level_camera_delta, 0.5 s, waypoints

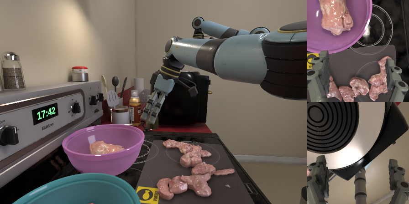R 261 -32 1032, 0 100 0, 76 0 65, 104. L -2 153 561, -34 93 14, 28 -4 96, 97. Camera 1235, 0 19 98, 100 -1 0

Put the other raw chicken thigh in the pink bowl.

R500500500500500500500 L680549560498527495500
